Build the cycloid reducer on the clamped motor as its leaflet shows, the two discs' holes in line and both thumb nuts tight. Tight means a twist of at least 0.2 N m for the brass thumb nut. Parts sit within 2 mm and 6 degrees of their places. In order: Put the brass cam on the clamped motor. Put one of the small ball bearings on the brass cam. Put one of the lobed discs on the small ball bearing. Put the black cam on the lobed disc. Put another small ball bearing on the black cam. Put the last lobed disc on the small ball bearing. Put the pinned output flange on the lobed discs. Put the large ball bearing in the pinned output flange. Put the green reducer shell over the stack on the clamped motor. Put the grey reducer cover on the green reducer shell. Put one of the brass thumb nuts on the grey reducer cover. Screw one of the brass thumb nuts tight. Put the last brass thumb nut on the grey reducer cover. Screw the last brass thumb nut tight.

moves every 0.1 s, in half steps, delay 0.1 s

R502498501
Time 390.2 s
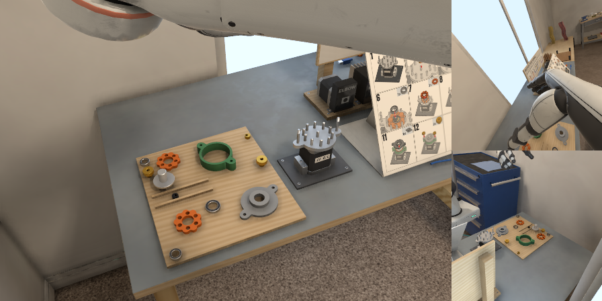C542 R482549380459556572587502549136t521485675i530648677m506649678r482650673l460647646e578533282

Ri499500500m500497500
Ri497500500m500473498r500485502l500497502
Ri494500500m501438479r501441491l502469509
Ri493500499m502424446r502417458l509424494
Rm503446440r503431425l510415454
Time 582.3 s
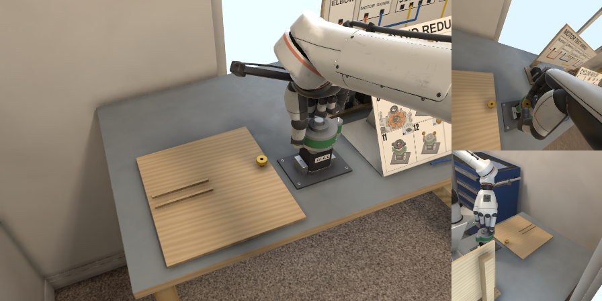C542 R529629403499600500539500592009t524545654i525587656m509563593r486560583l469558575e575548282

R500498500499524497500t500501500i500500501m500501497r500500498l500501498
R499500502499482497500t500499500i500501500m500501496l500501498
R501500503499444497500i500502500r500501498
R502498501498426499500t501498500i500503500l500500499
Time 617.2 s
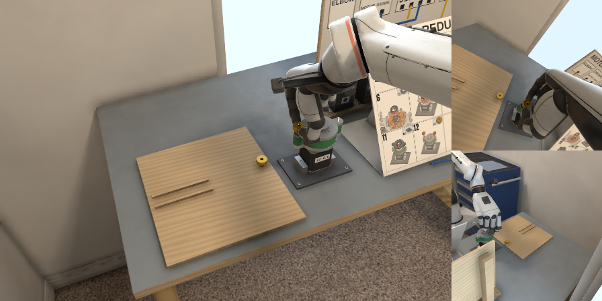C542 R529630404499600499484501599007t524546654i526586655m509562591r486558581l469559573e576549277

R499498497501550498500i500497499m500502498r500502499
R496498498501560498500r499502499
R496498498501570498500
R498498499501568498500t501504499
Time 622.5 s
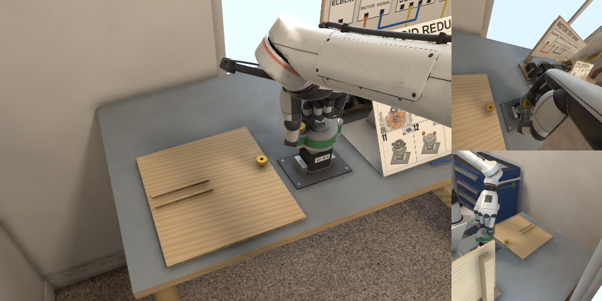C542 R528630404500600500541500591015t523541654i525592656m509562595r486558584l469558575e572548285

R502496501500434500500m500500507l501498507
R502496501502444501500r499499506
R502496501503452503500m500501503l500501504
R502498501501454503500r500500502
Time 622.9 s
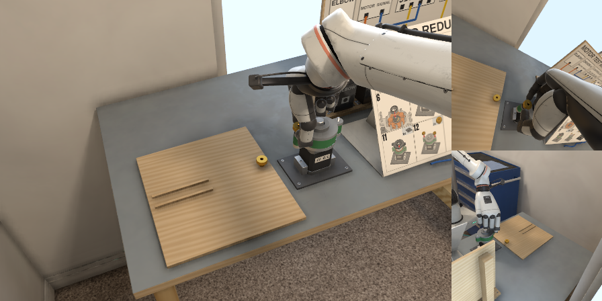C542 R528630404501600499491501600014t524541654i525592656m509562604r486557593l470556583e576549278

R502498501501454503500
R501498503501454503500
R501498503501452503500
R499498502500452500500
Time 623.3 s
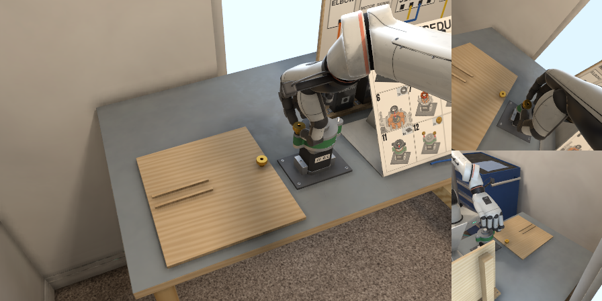C542 R528630404501600500456501590014t524541655i525592656m509562605r486557594l470556584e575549279

R500498500499454502500
R499498502499454502500
R499500502499450502500
R499500502499442502500
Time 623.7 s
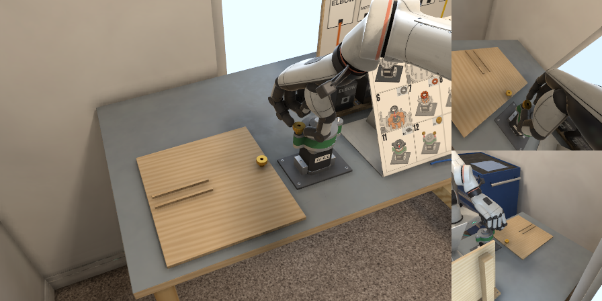C542 R528630405501600500431501572014t524541655i525592656m509562605r486557594l470556584e574548283

R499500502497438501500
R499500502497442501500t501503500i500498500
R500500500497464501500t500505500i500495500
R500498500497490501500t500502499i500498499
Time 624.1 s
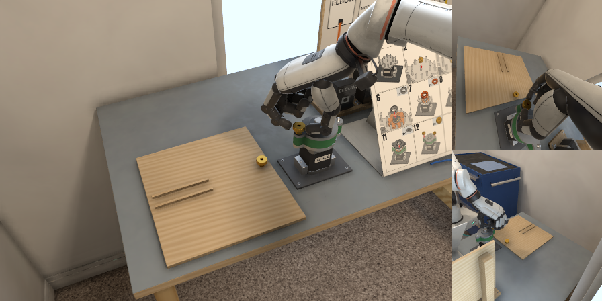C542 R527630405501600501406500535011t525543655i525590656m509562605r486557594l470556584e572549296

R501498498499524502500t501508497i501493497m500500497r500501497l500500498
R501498498499550502500t502516493i503486493m500499495r500500496l501500496
R502498496499562502500t503521490i504482490r500500496l501501496
R502496496502562501500t503519491i503484492m500500495r500500496l501501496
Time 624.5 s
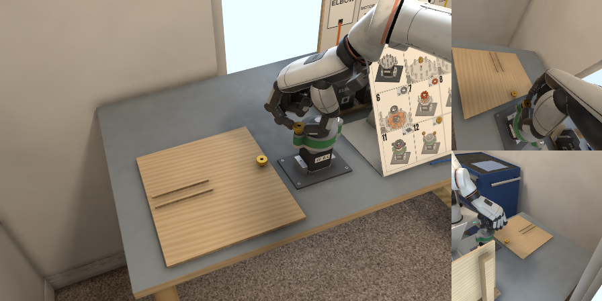C542 R528630405500600499418500557006t524546654i526586655m509562602r486557590l470556581e573549291

R500496496503554499500t503519492i502484493m500500495r500500496l501501497
R499496497503548499500t502517493i501485494r500501496l500501497
R499496497503548499500t502515494i501487494m500500496r500501496l500501497
R499496497503548499500t502513494i501489495m500500496r499501496l500501497
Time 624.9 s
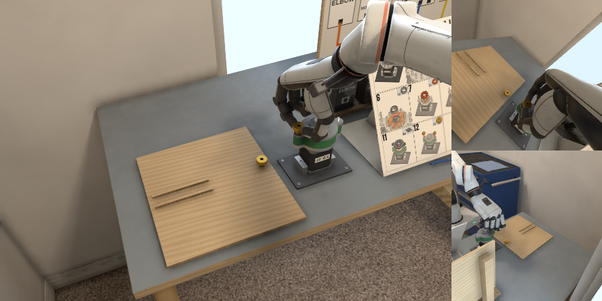C542 R528630404500600499446501584006t524547654i526586655m509561596r486558585l470558577e574548281

R499496497503548499500t502510496i502492497m500500496r499501496l500501497
R499496497502546501500t502508497i501493498m500501496l500501497
R499498497500546500500t502507498i501495498r500502498
R499498497501546498500t502506498i501496498m500502498r500502498
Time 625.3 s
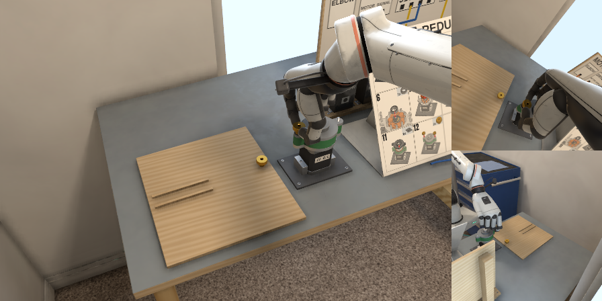C542 R528630404499600500479500598007t524546654i525587656m509562591r486558581l469559573e576549277

R498498499501548498500t501504498i500497498l500500499
R498498499501554498500t501503499i500497499m500501499r499502499
R498498499501564498500
R499498497501574498500t502505498i501496498
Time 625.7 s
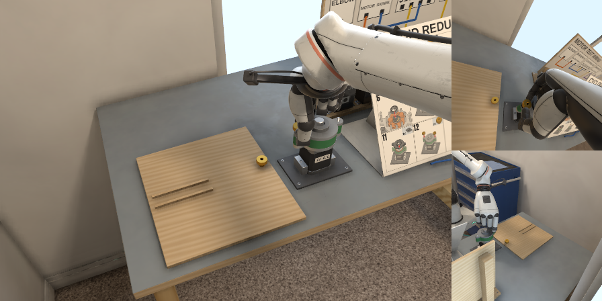C542 R528630404499600500518500598009t523545654i525587656m509564589r486561580l469559572e576549279

R501498498499562497500t501503499i500498499
R500498500499534497500t500501500i500499500r500499500
Rt501499500i500501500
Rt501499500i500502500
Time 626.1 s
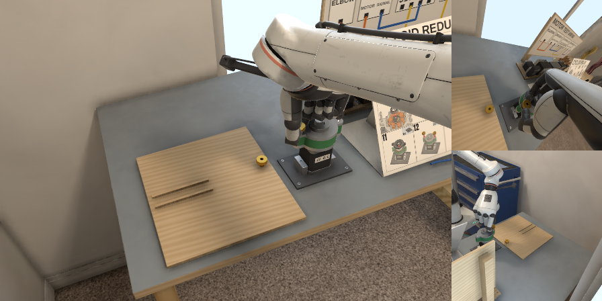C542 R529630403499600501552500586010t522545655i525588656m509564589r485561580l469559572e572548286

Rt501498500i500503500
R500500500t501498500
Rt501498499
hold
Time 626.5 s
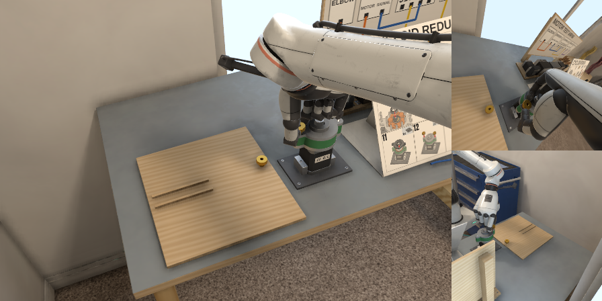C542 R528630403500600500552500586014t523542655i525591656m509564589r485560580l469559572e572549286

Rm500499503r500499502l500499502
R502498501500484500500i499501500m500498509r500498506l501498505
R500498500500452500500m500497511r500499505
R500498500500428500500i500501500m500499510r500498509l501498507
R502496501500430500500t501500501m500500507l500500505
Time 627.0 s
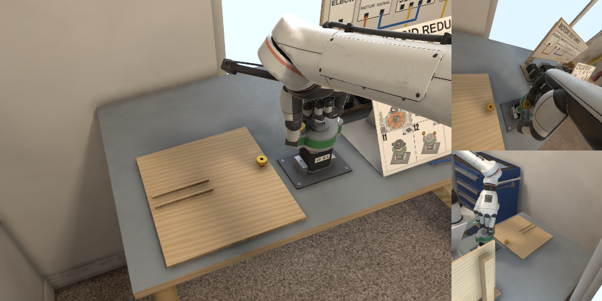C542 R528630404501600500537500593014t524541654i524591656m509561597r486558585l469557577e573548284

R502496501501442503500r500499507l500500504
R502498501501450503500m500501503r500500503l501500502
R502498501501450503500r500500502l501500502
R501498503501452503500l501500502
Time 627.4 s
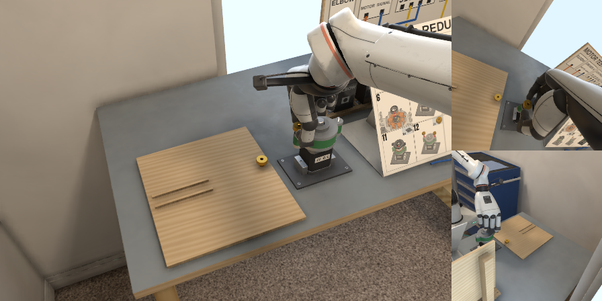C542 R528630404501600499490501600015t525541655i525592656m509562604r486557593l469556582e576549278

R501498503502452501500l501499502
R502498501502454501500
R500498500501456503500t500502500i500498500
R499498502499470502500t500505500i500495500
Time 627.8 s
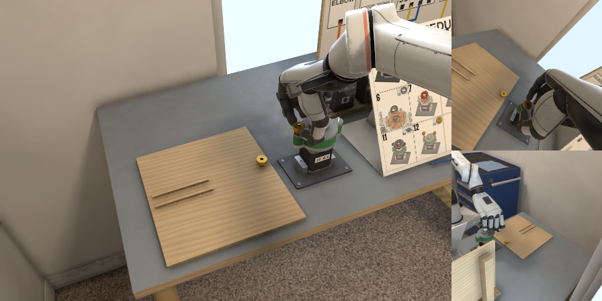C542 R528630404502600500456501590015t525541655i525592656m509562605r486557594l470556585e575549278

R502498501499488502500
Ri501495500
R500500500499498502500t500498499i501495500
R500500500t500505497i501493497m500500498r500500499l500500499
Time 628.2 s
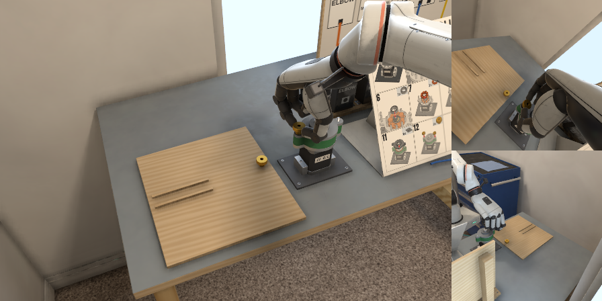C542 R528629404501600500444500583009t525544655i525588657m509562605r486557594l470555585e574548280

Rt501515493i502487492m500499495r500500496l500500496
R501498498500516500500t502523489i504480488l501500496
R502498496502536501500t502521490i504481489m500500495r500500496l501501496
R502496496502546501500t503523490i504480489m500500495r500500496l501501496
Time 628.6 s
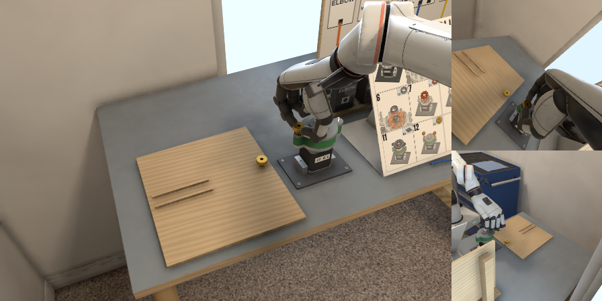C542 R528630404500600499447501585006t524546654i526585655m509561601r486557590l470556581e574549280

R501496498500546500500t504522491r500501496
R501496498500546500500i502479489m500500496r500501496l501501497
R499496497502548501500m500500496r500501496l500501497
R499496497501552498500
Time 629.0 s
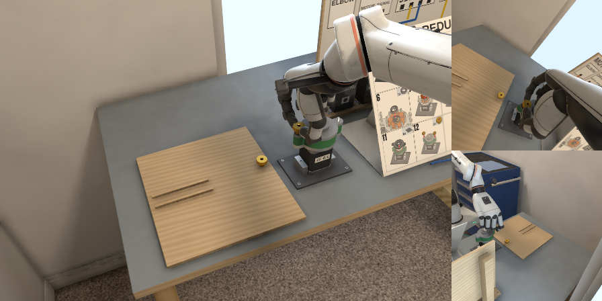C542 R528630404499600499479501598004t521547654i532584656m509562596r486557586l470557577e576549277

R499496497501554498500t509521490m500501496r500501496l500501497
R499496497501558498500
R499496497501560498500
R498498499501562498500t510520491m500501498r499502499l500501499
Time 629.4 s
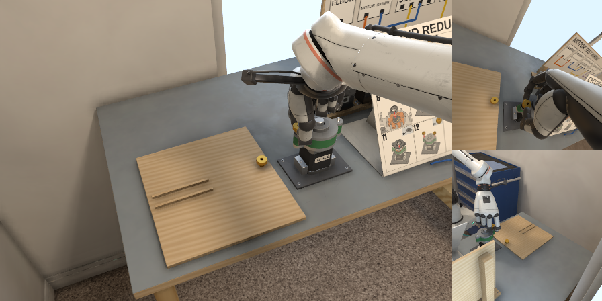C542 R529630403499600500520500598004t520548654i534584656m509563591r486558581l469558573e576549280

R498498499498550499500t511519491i496481489r499502499
R498496499498526499500m500501499r499502499
Rr500502499
Rt512518491
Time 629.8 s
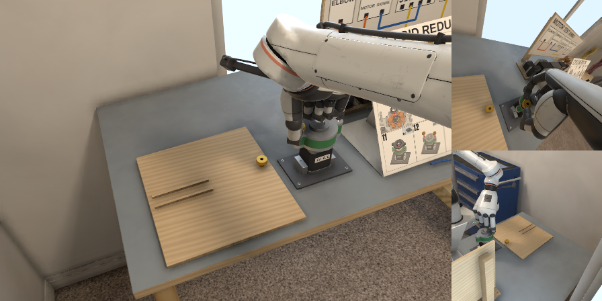C542 R529630403499600500552500586004t520548654i536583656m509564589r486560580l469559573e572548286

hold
hold
Rt507510496i494485491
Rt500501500i499499500
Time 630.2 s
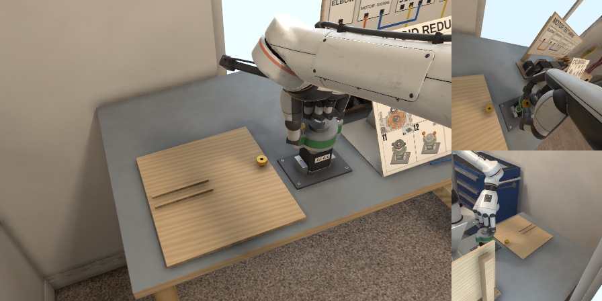C542 R529630403500600500552500586005t521547654i536583656m509564589r486561579l469559572e572549286

Rt499500500i501500500
R500498500t501499500i503501500
Rt501499499i501501499
Rt501498499i501502499
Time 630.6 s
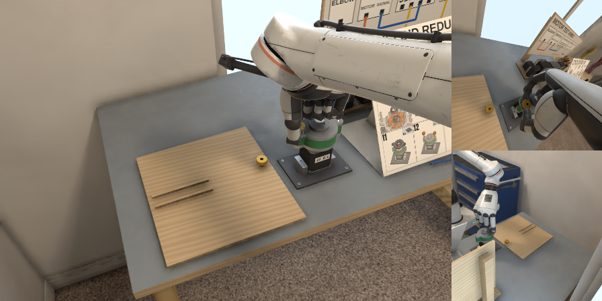C542 R528630403500600500552500586008t519545655i536585657m509564589r486561579l469559572e572548286

Rt503496500i495507500m500498507r500498506l501497504
Rt504496501i492506501m500499508r500498505l500498504
Rt504497501i491504501m500500508r500497509l501497508
Rt502500500m499500509
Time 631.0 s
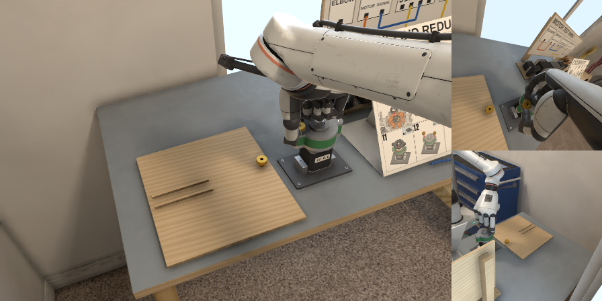C542 R528630403500600500552500585014t522541654i532591656m509562595r486559584l469557576e572549286

Ri497501500m499499508r500499506l500500504
Ri498500500l500500503
Ri498500500m500500502r500500503
Rr500500503l501500502
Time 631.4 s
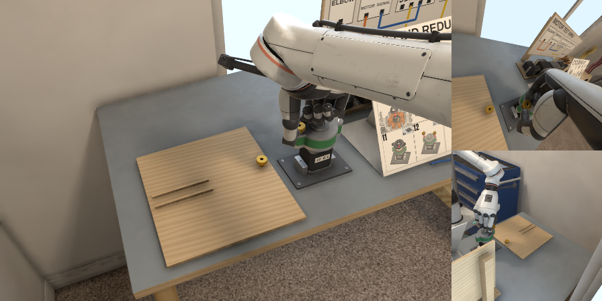C542 R528630403500600500552500585015t524541654i526592657m508562604r486557591l469556582e572549286

Rl501500502
Rm500500501
hold
R500498500500484500500
R500498500500452500500
